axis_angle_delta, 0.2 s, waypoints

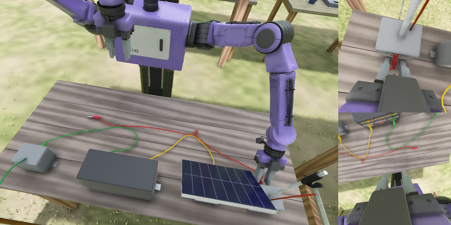R 358 -33 416, 1 0 -100, -2 -100 0, 39. L 551 559 61, 55 0 -84, 1 -100 0, 30. Base. Camera 823 177 772, -60 -4 -80, -16 99 6

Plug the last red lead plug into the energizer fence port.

right position: -0.1 -1.2 -2.7; rotation: 0.01 -0.41 -0.91 7.1; gripper: 3.0
left position: -2.9 -0.7 2.3; rotation: 0.36 -0.68 -0.63 0.1
base: 0.0 0.0 0.0
